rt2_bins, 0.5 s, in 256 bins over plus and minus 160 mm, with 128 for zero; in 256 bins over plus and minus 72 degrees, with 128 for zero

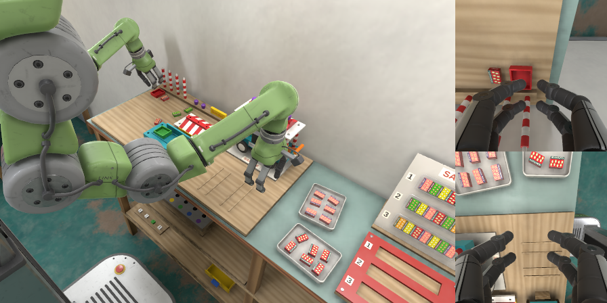R 463 -321 124, 0 0 -100, -100 -1 0, 50, tips 19 -33 147, 18 33 147, -18 33 147, -18 -33 147. L 622 360 66, 32 0 -95, 0 100 0, 15, tips 18 16 147, 18 -15 146, -18 -15 146, -18 16 147. Base. Camera -24 -585 732, 56 46 -69, 66 -75 4

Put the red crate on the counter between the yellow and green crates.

0 128 128 128 128 128 128 154 128 128 128 128 128 128 128 128 128 128 128 128 131 128 126 128 128 128 224 128 128 128 128 128 128 128 128 128 128 128 128 128 128 128
